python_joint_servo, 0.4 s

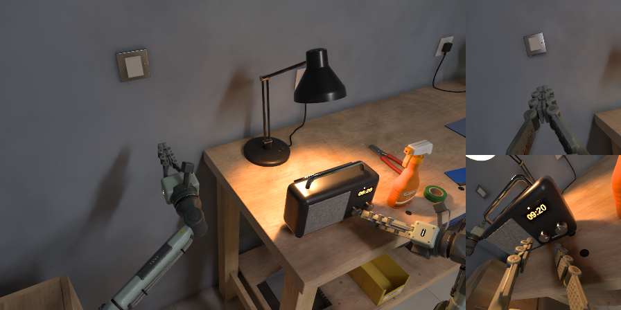R joints 29 68 55 126 -82 101 68, 374 -394 66, 91 29 -29, -2 -66 -75, 44. L joints 118 26 -86 90 21 -64 -102, 741 47 199, 98 -3 19, -4 -100 0, 0. Torso joints 25. Camera -31 239 767, 71 -37 -60, -46 -89 1
right.servo_j([0.506, 1.181, 0.958, 2.195, -1.422, 1.760, 1.183])
right.gripper.move(0.044)
left.servo_j([2.059, 0.456, -1.509, 1.571, 0.362, -1.124, -1.774])
left.gripper.move(0.000)
torso.move(0.025)

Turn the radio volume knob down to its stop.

right.servo_j([0.499, 1.178, 0.939, 2.196, -1.438, 1.740, 1.178])
